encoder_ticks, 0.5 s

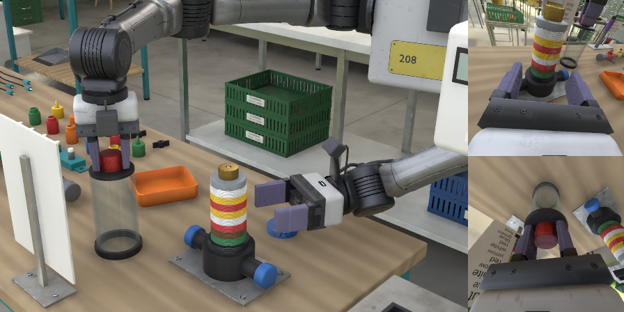R joints 95 38 -97 55 95 -89 -24, 674 -375 167, 0 0 -100, -66 75 0, 35. L joints 89 5 -126 92 -32 -56 -45, 582 -132 100, 75 -66 0, -66 -75 0, 74. Torso joints 283. Base. Camera 1366 242 582, -79 -45 -41, -49 87 0
3126,2478,946,2672,3133,1034,1771,35,3057,2108,614,3099,1686,1406,1531,74,283,0,0,2048

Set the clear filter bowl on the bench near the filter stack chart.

3125,2479,946,2676,3132,1036,1773,48,3057,2108,614,3099,1686,1406,1531,74,283,0,0,2048
